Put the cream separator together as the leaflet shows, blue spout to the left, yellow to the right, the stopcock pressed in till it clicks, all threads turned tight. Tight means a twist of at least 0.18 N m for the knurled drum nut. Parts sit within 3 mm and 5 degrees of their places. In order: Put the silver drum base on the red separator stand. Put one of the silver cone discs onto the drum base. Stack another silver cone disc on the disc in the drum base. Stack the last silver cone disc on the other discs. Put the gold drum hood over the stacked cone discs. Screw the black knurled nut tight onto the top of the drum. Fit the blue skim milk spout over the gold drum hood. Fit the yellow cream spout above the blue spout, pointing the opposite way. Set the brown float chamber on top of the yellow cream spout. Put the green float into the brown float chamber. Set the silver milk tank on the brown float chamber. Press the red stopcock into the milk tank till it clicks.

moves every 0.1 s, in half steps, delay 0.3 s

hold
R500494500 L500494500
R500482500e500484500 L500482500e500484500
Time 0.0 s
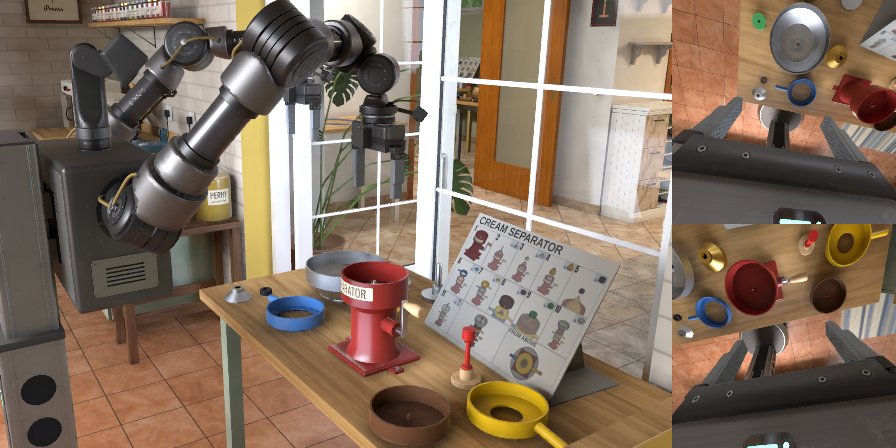C516 R523574552500600500552500415110e484505502 L483563658500600500552500415110e420508640

R500472500e500472500 L500472500e499470502
R498472499e502470499 L498472499e501468504
R498486499 L498486499e501486502
hold
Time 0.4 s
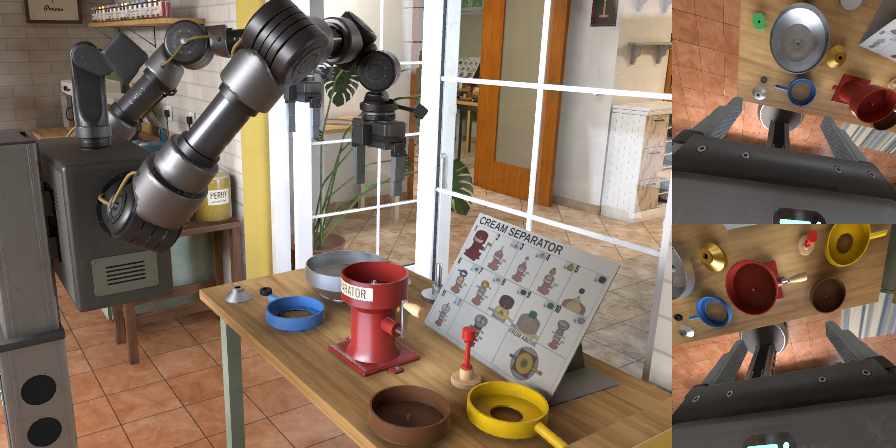C516 R523571552500600500552500415110e484504502 L483561658500600500552500415110e420507640

hold
hold
hold
hold
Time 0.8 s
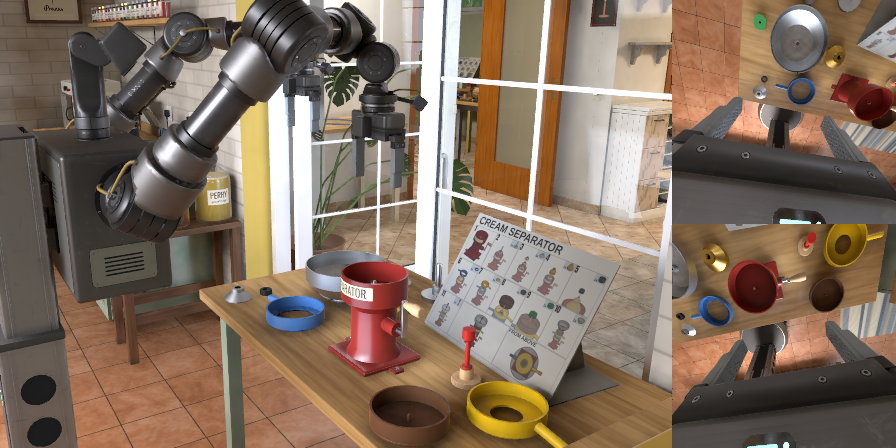C516 R523569552500600500552500415110e484500502 L483558658500600500552500415110e420503640

B500500498
B500500491
B500500480
L501500498 B500500468
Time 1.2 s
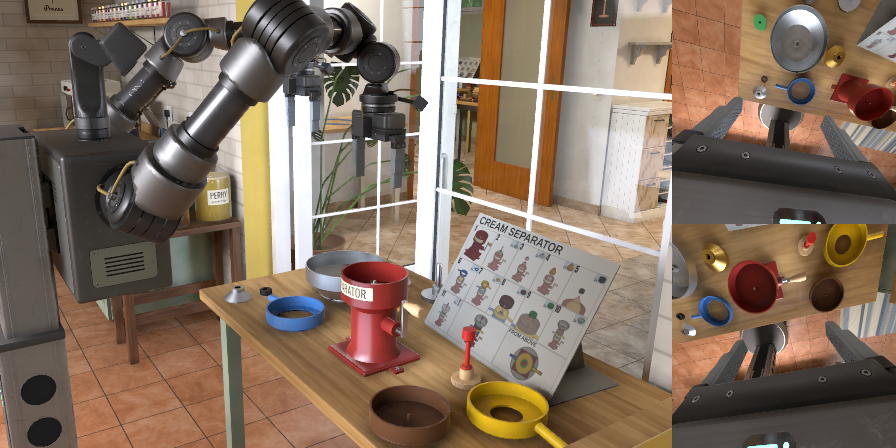C516 R523569552500600500552500415110e484500502 L483558658500600500552500415110e420503640

R500500494 B500500458
Le494494501 B500500449
L501500496 B500500441
B500500433
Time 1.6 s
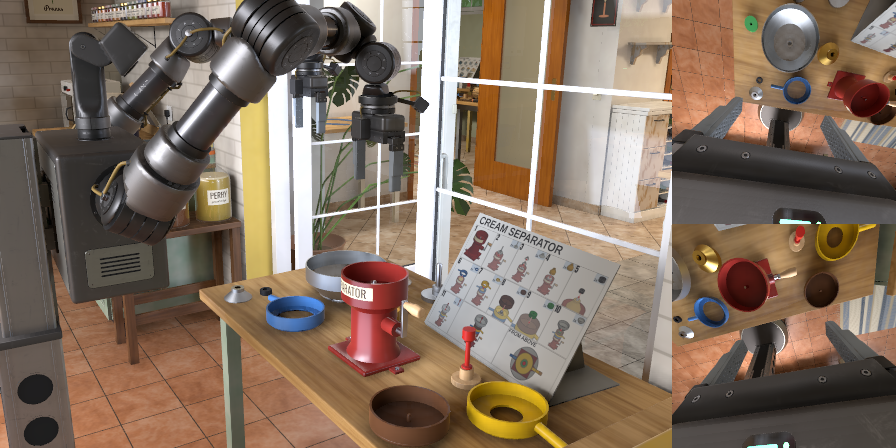C516 R522569543500600500547500411110e481500497 L489558651500600500546500411110e424503638

L500500498 B500500427
R498500498 B500500422
B500500418
B500500416
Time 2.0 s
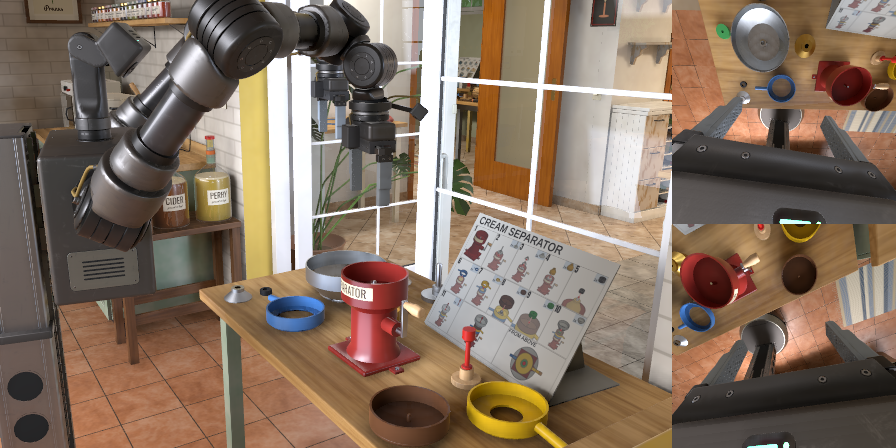C516 R515569513500600500528500404110e464500475 L505558626500600500528500404110e438503626

L498498498 B500500415
B500500416
B500500418
B500500422
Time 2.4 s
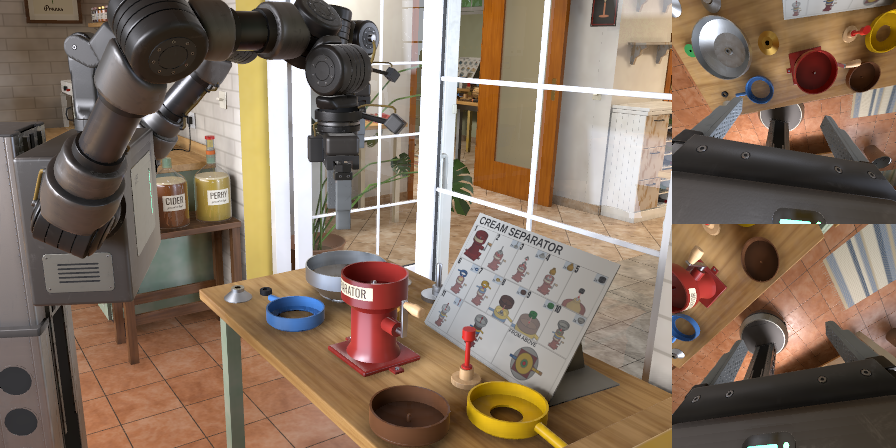C516 R501569485500600500507500400110e447501460 L515558597500600500507500400110e448503613

B500500426
B500500433
L500500504 B500500441
B500500449
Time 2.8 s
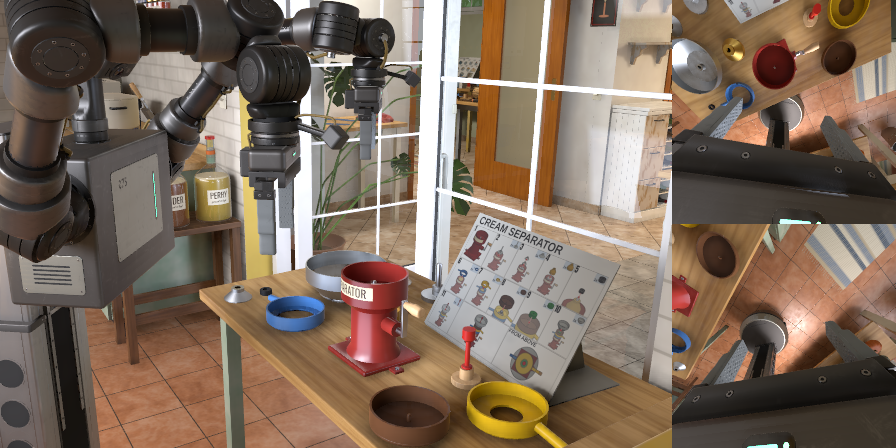C516 R480569458500600500484500401110e421501446 L519558564500600500484500401110e458503594

B500500459
R502500503 B500500468
R504500502 B500500479
B500500490
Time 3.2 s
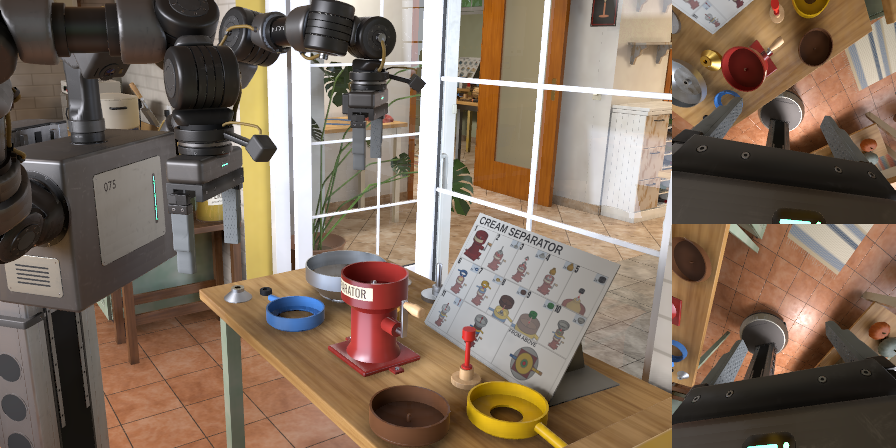C516 R462569442500600500468500405110e400501440 L517558540500600500468500405110e462503580

R502498503 L501500504e503504498 B506500498
L502500506 B518500501
B533500501
B546500501
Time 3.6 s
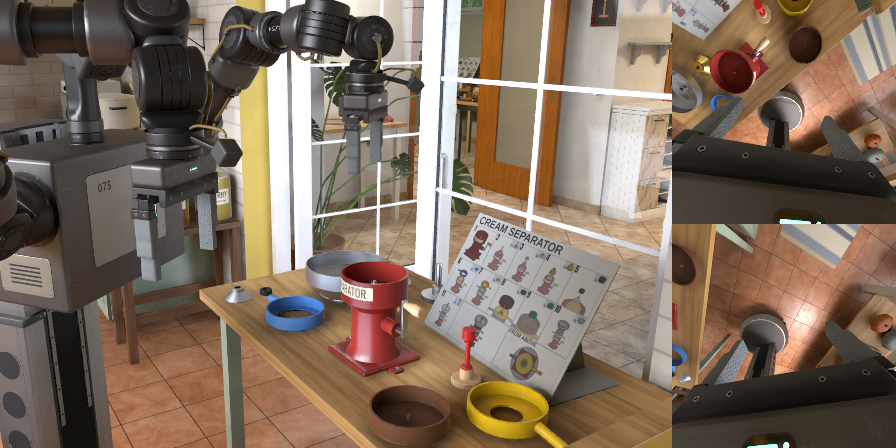C516 R456569438500600500463500407110e393501438 L516558533500600500463500407110e464503573

R512508493 B556500501
B562500501
B562500500
B559500500
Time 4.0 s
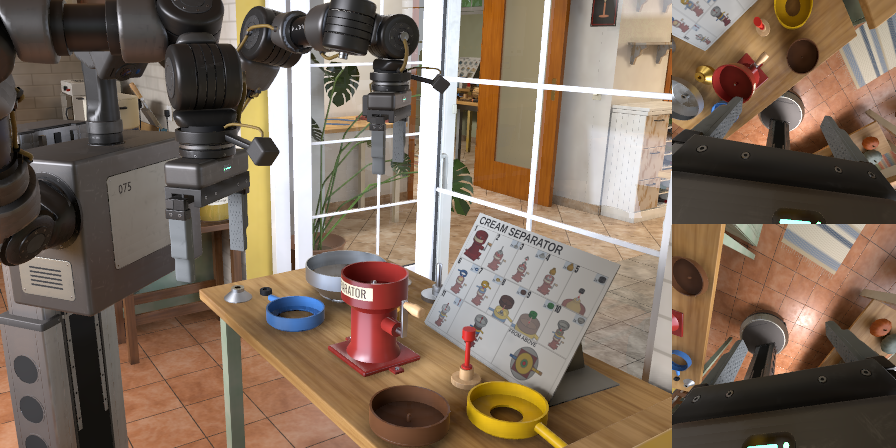C516 R469568433500600500464500407110e403500434 L529558529500600500464500407110e475503569

B551500501
B541500501
B527500500
B512500501
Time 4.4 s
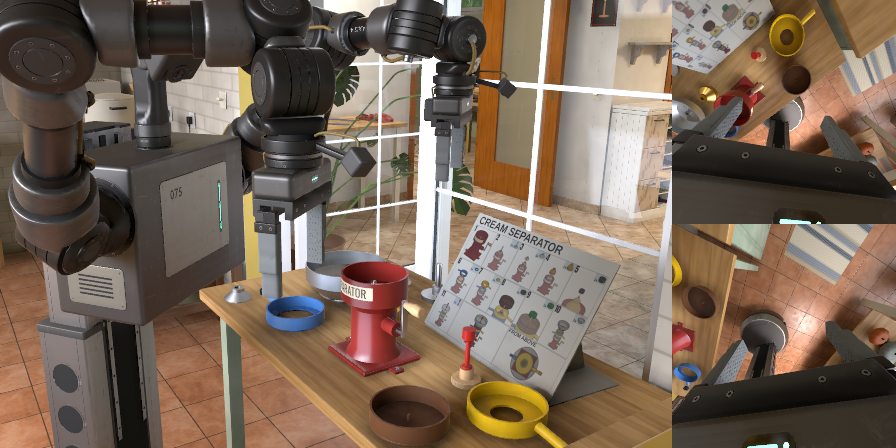C516 R493569424500600500464500407110e427501425 L554558519500600500464500407110e498503560

B502500507
B499500519
R496496505 B500500533
B500500547
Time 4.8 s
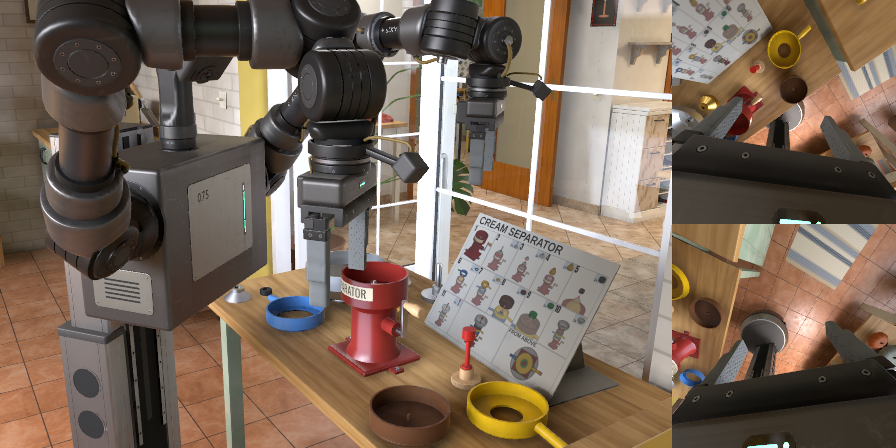C516 R503569420499600500464500407110e439501421 L563559516499600500464500407110e510503556

L511506505 B500500558
R505500504 B500500568
R499496505 B500500574
B500500578
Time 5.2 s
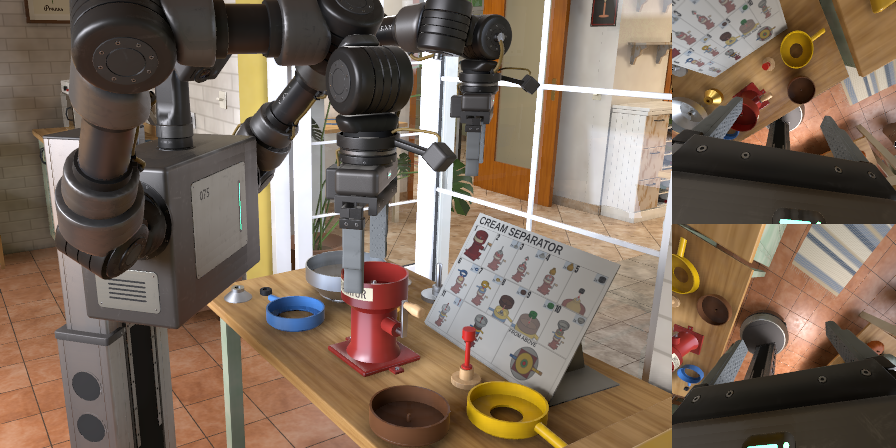C516 R514569430500600500474500404110e449501423 L564558531500600500474500404110e508503563

L499498503 B500500580
B500500578
B500500575
B500500568
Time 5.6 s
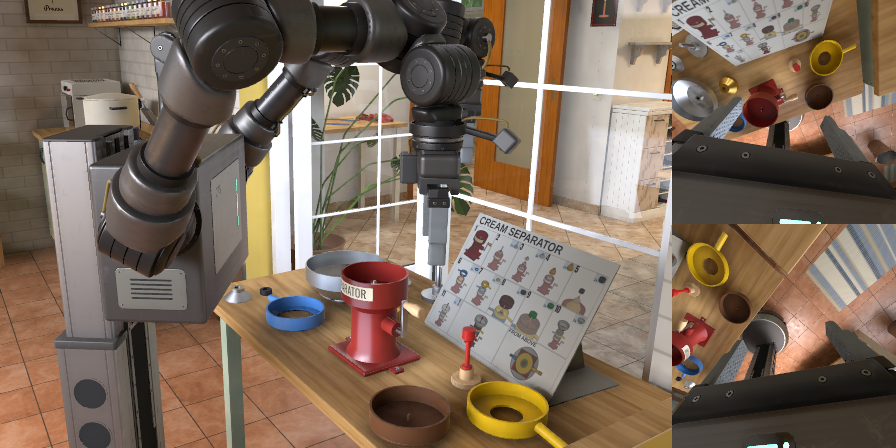C516 R539569456500600500497500400110e480500435 L563558567500600500497500400110e500503586

B500500559
B500500548
L500500496 B500500535
R500502496 B500500522
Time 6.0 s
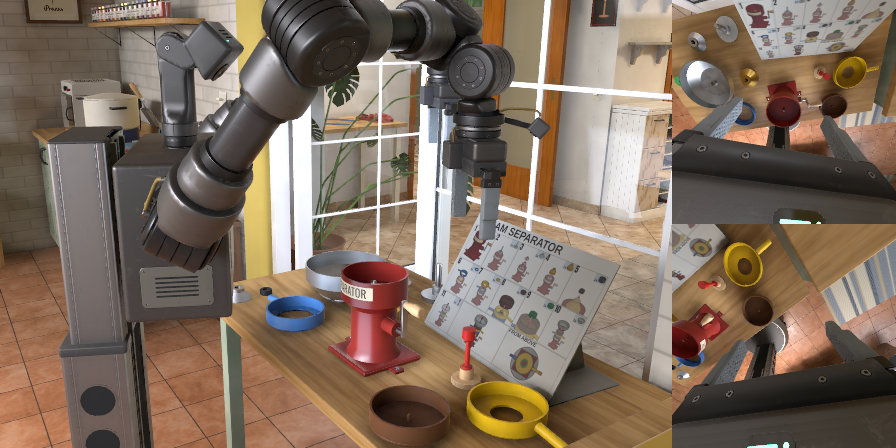C516 R553569479500600500515500401110e496500445 L557558592500600500515500401110e493503598

R500500494 L502500494
R498500494
hold
hold
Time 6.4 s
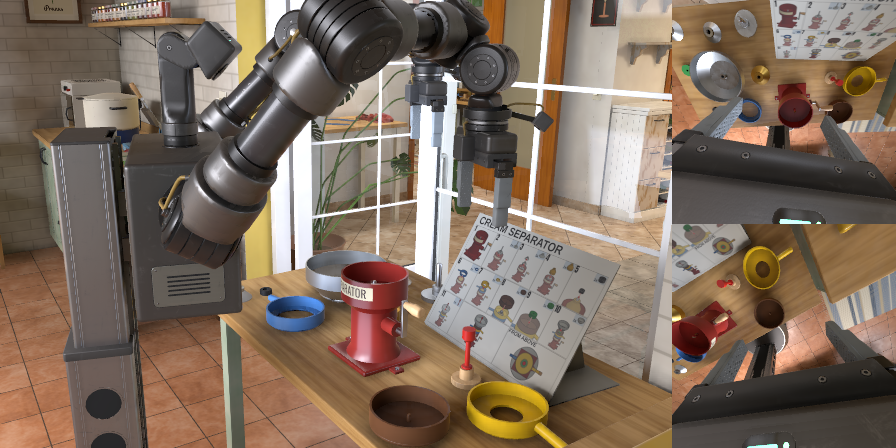C516 R559569491500600500524500403110e507500455 L552558604500600500524500403110e486503606

hold
hold
hold
hold
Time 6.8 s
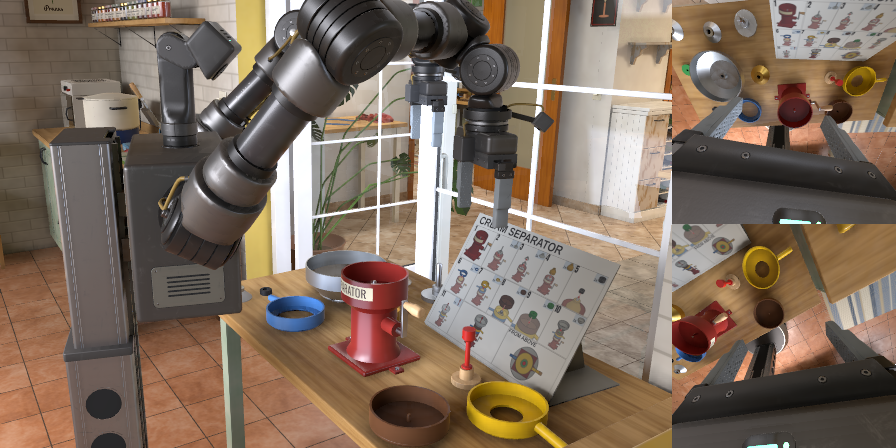C516 R558569490500600500524500403110e507501454 L552558603500600500524500403110e487503605

L507518520e503500526
L515540541500498500460e510508552
L522570561500496500460e521520575
L526588569500496500460
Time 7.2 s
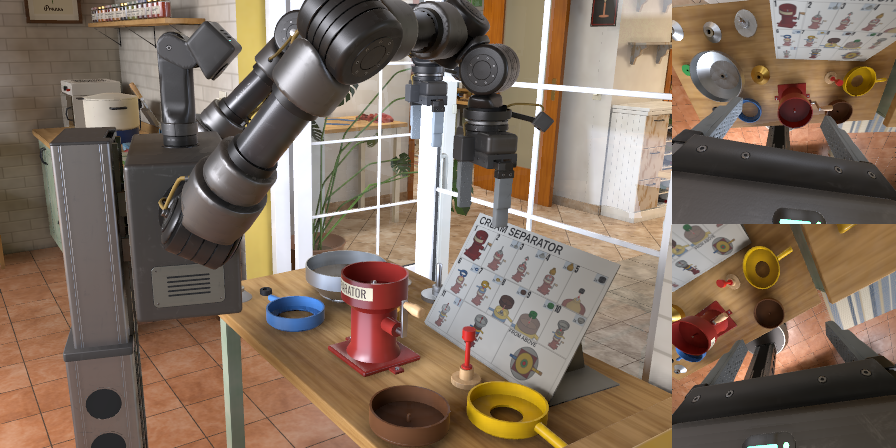C516 R558569490500600500524500403110e507501454 L552558603500600500524500403110e487503605

L526598571500498500460
L524598569500498500460
L524596567500496500472
L524598567
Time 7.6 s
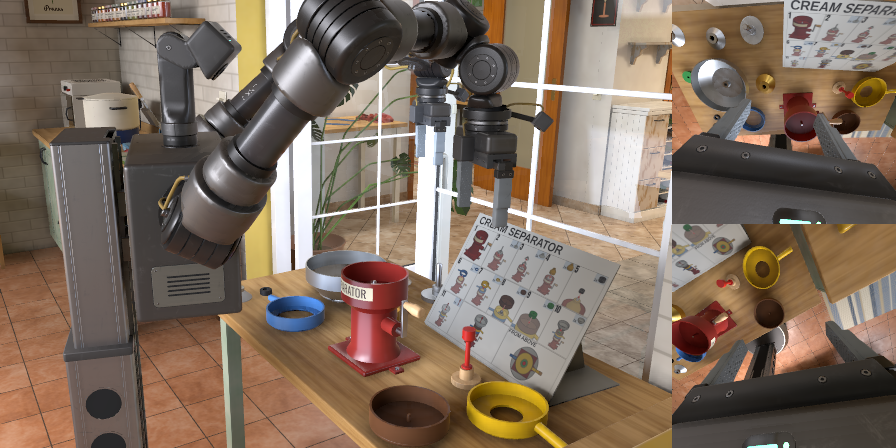C516 R558569491500600500524500403110e507501454 L557573615500600500526500403081e490507618

L524600567500496498500
L524600565500496498500
L524600565
L524600565500496500500e529582537
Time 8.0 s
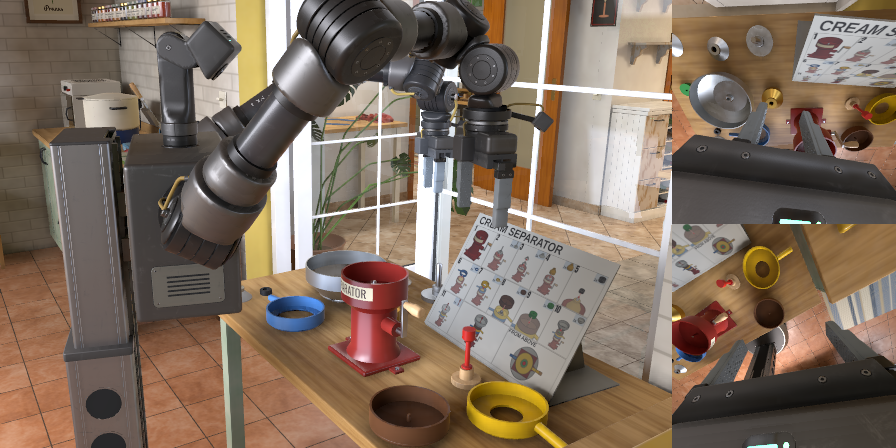C516 R558569490500600500524500403110e507501454 L563595631499600500528500404046e498521635

L524600563e529586529
L522602563500496500500e529592523
L522602561e526592513
L522600559502496498500
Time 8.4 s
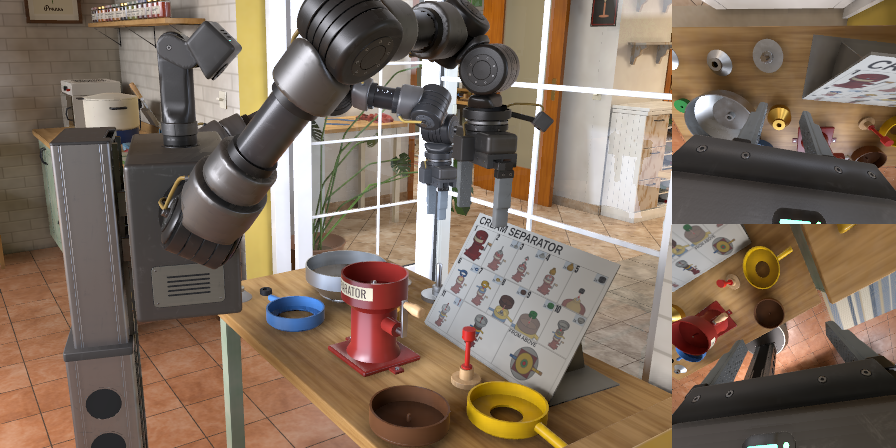C516 R558569490500600500524500403110e507501454 L567616644500600499531500405046e504537642

L518586547
L513564532
L509540518
L504522508500498500500
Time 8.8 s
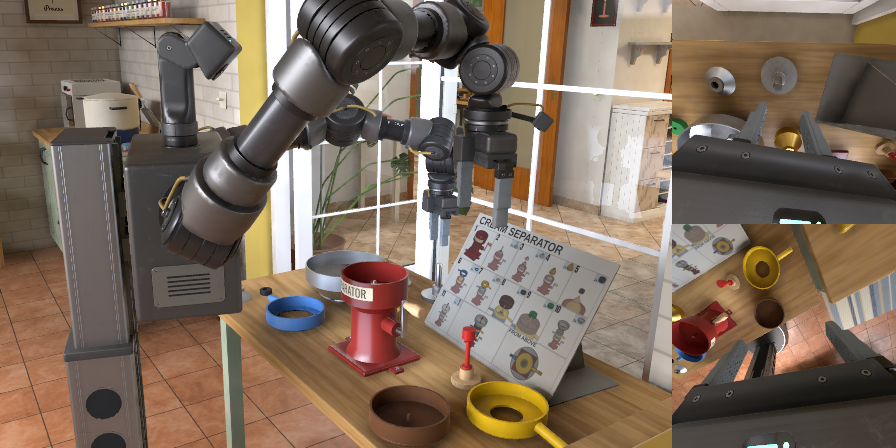C516 R558569491500600500524500403110e507501454 L571634655500600500533500406046e508551644

hold
L500502500
hold
hold
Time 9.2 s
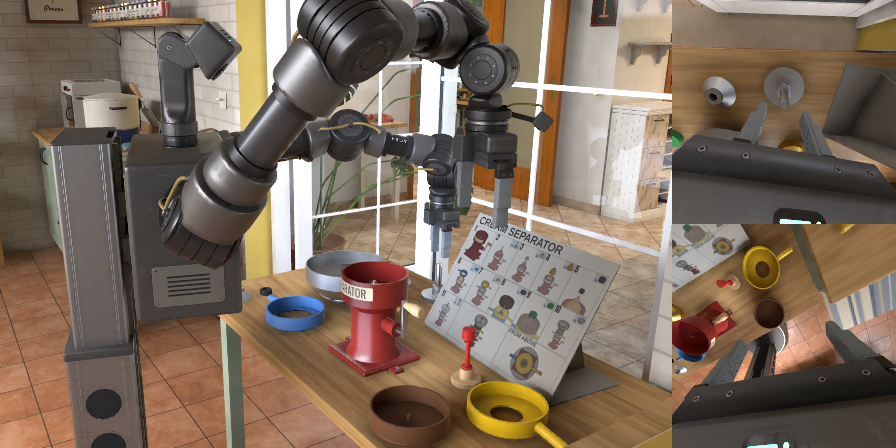C516 R558569490500600500524500403110e507501454 L573641658500600500534500406046e510560642

L500520500
L500540500
L500554500
L502552500
L502546500
